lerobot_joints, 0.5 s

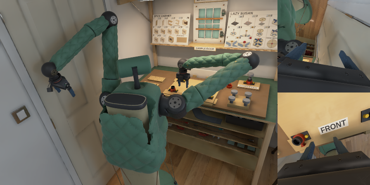R joints 123 51 -119 130 -76 76 89, 581 -190 124, 0 0 -100, -30 -96 0, 63. L joints 158 -3 24 134 20 84 13, -120 424 427, 32 12 -94, 6 99 15, 110. Torso joints 575. Base. Camera -890 -473 991, 77 38 -51, 36 -92 -14
{"right_j1.pos": 122.7, "right_j2.pos": 50.8, "right_j3.pos": -118.5, "right_j4.pos": 129.6, "right_j5.pos": -75.9, "right_j6.pos": 75.8, "right_j7.pos": 89.2, "right_grip.pos": 57, "left_j1.pos": 157.6, "left_j2.pos": -3.3, "left_j3.pos": 23.9, "left_j4.pos": 134.5, "left_j5.pos": 19.9, "left_j6.pos": 83.6, "left_j7.pos": 12.6, "left_grip.pos": 100, "t1.pos": 575.2, "forward.pos": 0.0, "left.pos": 0.0, "turn_left.pos": 0.0}

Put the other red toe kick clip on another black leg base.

{"right_j1.pos": 122.4, "right_j2.pos": 50.0, "right_j3.pos": -118.5, "right_j4.pos": 129.0, "right_j5.pos": -75.7, "right_j6.pos": 75.8, "right_j7.pos": 89.3, "right_grip.pos": 57, "left_j1.pos": 157.0, "left_j2.pos": -2.9, "left_j3.pos": 24.7, "left_j4.pos": 134.7, "left_j5.pos": 20.6, "left_j6.pos": 83.5, "left_j7.pos": 13.0, "left_grip.pos": 100, "t1.pos": 575.2, "forward.pos": -32.3, "left.pos": -33.1, "turn_left.pos": -10.2}
